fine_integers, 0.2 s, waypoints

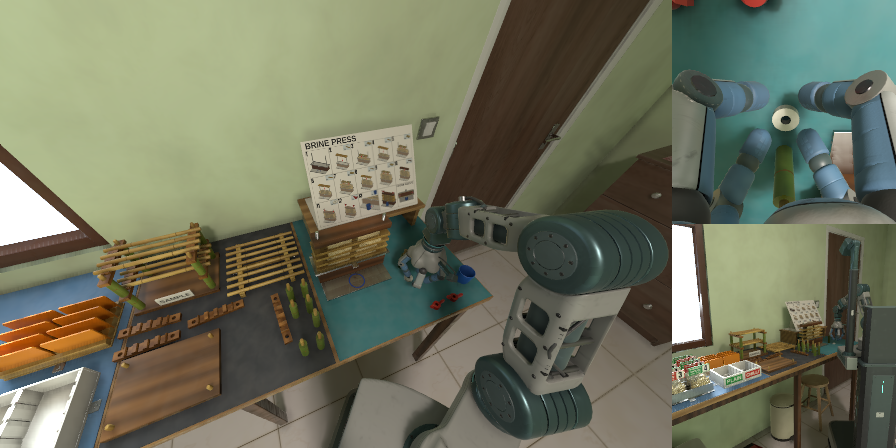R 496 124 57, 0 0 -100, -1 100 0, 40, tips 0 -29 157, 29 0 157, 0 29 157, -29 0 157. Base. Head 25 45. Camera 13 197 707, 64 30 -71, 42 -91 0
49589,12365,5717,148,-31408,-10,3959,0,-2938,15745,2900,0,15741,0,2921,15736,-2936,0,15738,0,0,0,4375,7840

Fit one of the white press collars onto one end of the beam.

50887,13874,4448,156,-31406,-7,3948,0,-2930,15782,2915,0,15749,0,2936,15745,-2961,0,15728,-2,1,2,4372,7841
